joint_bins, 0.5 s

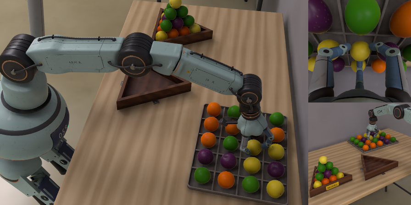R joints -4 66 36 0 57 -60, 730 48 42, 21 2 -98, 43 90 11, 50, tips 0 -32 147, 29 17 146, -29 17 147. Torso joints 263. Base. Camera 614 -895 1113, -17 69 -70, 97 24 0

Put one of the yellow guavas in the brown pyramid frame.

128 123 132 128 129 128 57 128 132 127 124 125 126 133 125 126 128 128 128 128
